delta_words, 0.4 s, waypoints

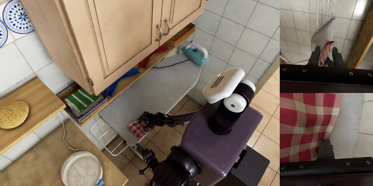R -14 1241 661, -58 71 40, -58 -71 40, 0. L -28 1229 455, -59 24 77, -18 -97 16, 30. Base. Camera 2140, -1 81 58, 100 2 0

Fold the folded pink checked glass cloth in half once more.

R right 6 up 25 near 2 tipaway 0 open 15 L right 0 B500500500
